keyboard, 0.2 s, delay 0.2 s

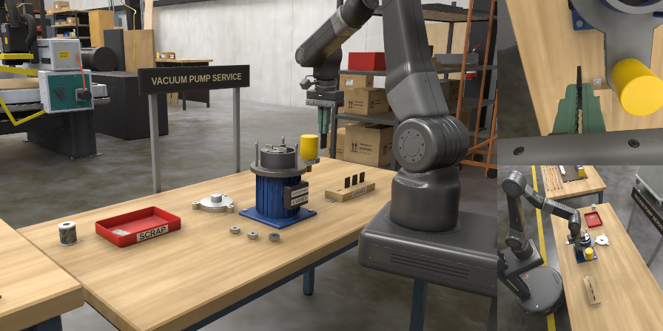R 233 243 1389, 1 100 0, -69 1 72, 4. Base. Camera 514, 0 25 97, 100 0 0

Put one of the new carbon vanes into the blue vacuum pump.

> a44 r15 s16 x4
